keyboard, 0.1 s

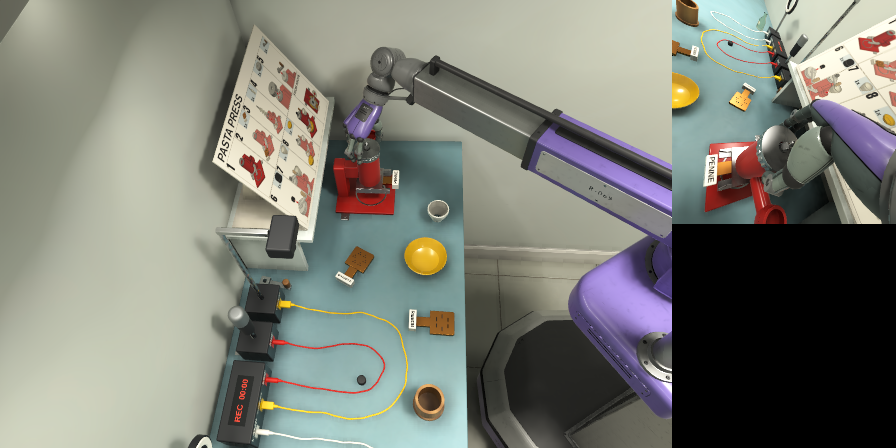R -38 1002 828, 0 100 0, -69 0 -72, 68, tips 15 5 122, 24 86 123, 7 89 123, -9 31 78, -18 32 70. Base. Camera 1992, -10 85 52, 99 12 0

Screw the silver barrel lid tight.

> x5 middle 0 -2 0
